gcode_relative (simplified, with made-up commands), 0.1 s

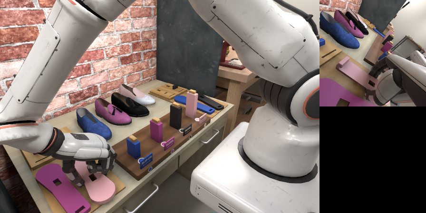R 466 292 28, 1 1 -100, -5 -100 -1, 50, tips 21 30 176, 34 100 178, 9 102 177, -14 58 84, -30 58 75. Base. Camera 28 453 495, 60 -64 -48, -73 -68 0

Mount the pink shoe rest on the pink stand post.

G91 G1 X0.0 Y-5.9 Z14.5 A0.0 B0.1 C0.3 S34.7
M100 (ring) 0.0 0.3 -1.2
M100 (little) -0.3 0.4 -0.9
